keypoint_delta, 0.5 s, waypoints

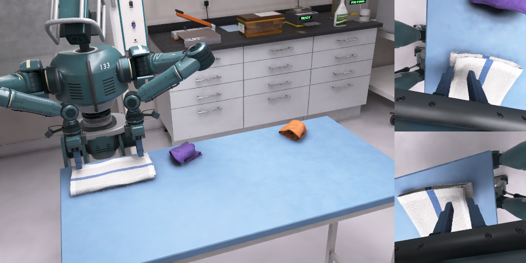R -487 764 1284, 3 99 -11, -28 12 95, 29. L -265 763 1353, 3 99 -10, 28 -11 -96, 29. Base. Camera 1648, -2 45 89, 100 5 0

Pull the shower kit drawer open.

R510448461483513561480484569 L512447462481513559479484567 B500500500
